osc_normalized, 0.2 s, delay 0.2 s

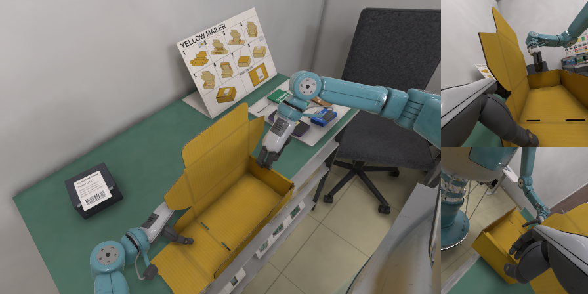R 435 -233 902, 8 1 -100, -3 100 1, 20, tips 16 31 122, 22 66 125, 4 67 125. L 496 27 838, -25 -63 -74, -49 74 -47, 90, tips 21 4 124, 21 -97 126, 4 -104 126. Base. Camera 179 178 1471, 52 -45 -73, -71 -71 -6

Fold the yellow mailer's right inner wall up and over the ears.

[-0.003, -0.003, -0.071, -0.007, -0.001, 0.000, 0.45, 0.000, 0.000, 0.000, 0.000, 0.007, -0.004, 0.000, 0.000, 0.000, 0.000, 0.000, 0.000, 0.000, 0.000, 0.000, -0.56, 0.000, 0.000, 0.000, 0.000, 0.000, 0.000, 0.000, 0.000, 0.000, 0.000, 0.000, 0.000]
